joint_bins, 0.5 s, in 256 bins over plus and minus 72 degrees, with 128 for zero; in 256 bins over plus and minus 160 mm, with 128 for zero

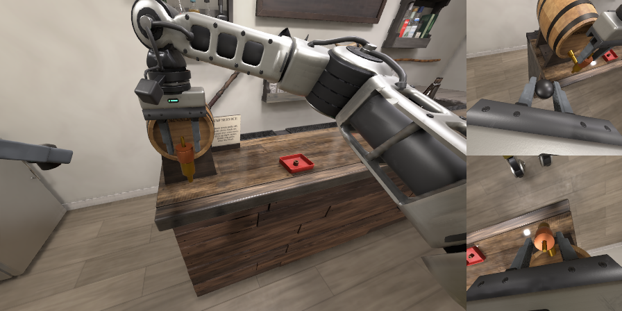R joints 110 11 -84 77 -73 103 -107, 449 -7 176, 0 1 -100, 9 100 1, 47. L joints 97 71 -58 136 -90 76 39, 391 181 226, 66 -37 -66, -50 -87 -1, 32. Torso joints 427. Base. Head -17 33. Camera 125 -26 350, 80 -24 -54, -29 -96 0

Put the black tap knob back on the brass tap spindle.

127 128 129 128 127 129 115 16 128 128 128 128 128 128 128 52 128 128 128 128 128 128
